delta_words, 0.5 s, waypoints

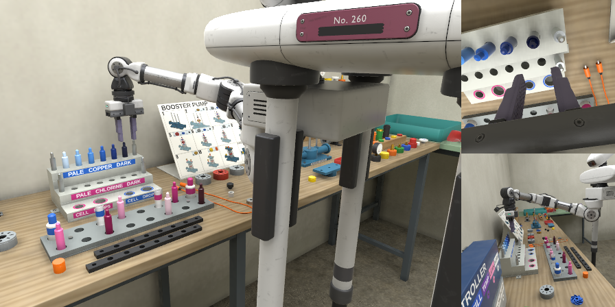R -343 256 1083, 0 100 -1, 77 0 64, 34. Base. Camera 1292, 0 28 96, 100 0 0

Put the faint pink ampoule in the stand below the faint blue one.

R right 114 down 43 near 149 tipaway 0 B500500500
